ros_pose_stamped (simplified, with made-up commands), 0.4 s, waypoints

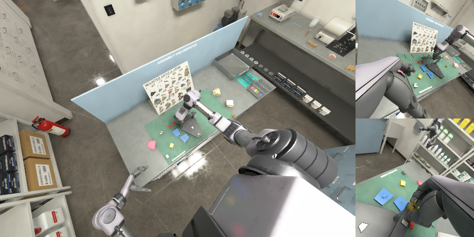R 404 -319 148, 0 3 -100, 4 100 3, 19, tips 14 29 124, 22 63 125, 5 63 125, -12 41 57, -27 38 53. L 298 94 244, -50 -67 -55, -86 47 21, 96, tips 15 12 123, 26 -105 124, 5 -106 125, -16 -106 122, -40 -102 103. Base. Head -48 66. Camera 200 -44 962, 27 -30 -91, -74 -67 0
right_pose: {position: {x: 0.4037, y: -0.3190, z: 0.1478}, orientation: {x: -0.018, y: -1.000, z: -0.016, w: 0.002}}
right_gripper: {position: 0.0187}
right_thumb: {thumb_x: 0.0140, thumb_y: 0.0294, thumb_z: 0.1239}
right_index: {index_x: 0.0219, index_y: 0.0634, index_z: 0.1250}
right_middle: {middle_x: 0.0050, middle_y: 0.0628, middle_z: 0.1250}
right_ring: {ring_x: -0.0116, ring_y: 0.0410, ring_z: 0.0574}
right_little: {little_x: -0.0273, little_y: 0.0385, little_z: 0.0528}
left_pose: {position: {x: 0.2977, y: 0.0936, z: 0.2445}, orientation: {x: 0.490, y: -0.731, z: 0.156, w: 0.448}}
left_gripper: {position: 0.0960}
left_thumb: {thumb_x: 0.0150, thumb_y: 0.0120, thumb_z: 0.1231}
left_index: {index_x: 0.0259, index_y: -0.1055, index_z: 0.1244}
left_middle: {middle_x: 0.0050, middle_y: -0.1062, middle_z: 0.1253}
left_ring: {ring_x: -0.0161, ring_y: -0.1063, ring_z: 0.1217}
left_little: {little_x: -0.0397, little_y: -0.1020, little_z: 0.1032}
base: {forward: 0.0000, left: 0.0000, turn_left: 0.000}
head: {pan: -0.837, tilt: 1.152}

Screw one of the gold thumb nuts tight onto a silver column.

right_pose: {position: {x: 0.4036, y: -0.3178, z: 0.1486}, orientation: {x: -0.419, y: -0.908, z: -0.017, w: -0.007}}
right_gripper: {position: 0.0041}
right_thumb: {thumb_x: 0.0166, thumb_y: 0.0457, thumb_z: 0.1193}
right_index: {index_x: 0.0210, index_y: 0.0547, index_z: 0.1222}
right_middle: {middle_x: 0.0050, middle_y: 0.0553, middle_z: 0.1221}
right_ring: {ring_x: -0.0115, ring_y: 0.0415, ring_z: 0.0564}
right_little: {little_x: -0.0273, little_y: 0.0393, little_z: 0.0510}
left_pose: {position: {x: 0.2979, y: 0.0932, z: 0.2442}, orientation: {x: 0.490, y: -0.731, z: 0.156, w: 0.448}}
left_index: {index_x: 0.0259, index_y: -0.1054, index_z: 0.1244}
base: {forward: 0.0001, left: 0.0000, turn_left: 0.000}
